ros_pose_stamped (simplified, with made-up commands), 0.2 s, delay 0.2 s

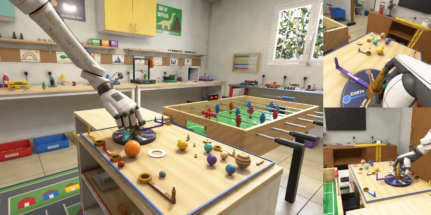R 656 52 827, 33 10 -94, 21 -98 -3, 19, tips 25 39 154, 25 94 156, 9 64 89, -15 60 80, -31 60 72. Base. Camera 292 -677 1101, 56 80 -21, 82 -57 2
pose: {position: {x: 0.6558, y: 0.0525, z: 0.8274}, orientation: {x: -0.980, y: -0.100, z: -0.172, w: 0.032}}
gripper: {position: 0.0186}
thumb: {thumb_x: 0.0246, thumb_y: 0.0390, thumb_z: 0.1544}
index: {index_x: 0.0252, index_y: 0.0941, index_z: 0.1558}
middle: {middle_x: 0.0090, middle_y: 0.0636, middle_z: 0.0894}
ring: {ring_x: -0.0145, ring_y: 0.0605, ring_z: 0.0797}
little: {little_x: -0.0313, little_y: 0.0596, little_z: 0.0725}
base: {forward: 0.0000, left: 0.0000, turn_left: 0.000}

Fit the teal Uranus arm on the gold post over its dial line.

pose: {position: {x: 0.6556, y: 0.0521, z: 0.8243}, orientation: {x: -0.980, y: -0.101, z: -0.171, w: 0.032}}
gripper: {position: 0.0036}
thumb: {thumb_x: 0.0276, thumb_y: 0.0600, thumb_z: 0.1455}
index: {index_x: 0.0272, index_y: 0.0751, index_z: 0.1478}
middle: {middle_x: 0.0090, middle_y: 0.0637, middle_z: 0.0894}
ring: {ring_x: -0.0148, ring_y: 0.0609, ring_z: 0.0793}
little: {little_x: -0.0302, little_y: 0.0586, little_z: 0.0731}
base: {forward: 0.0001, left: -0.0001, turn_left: 0.000}
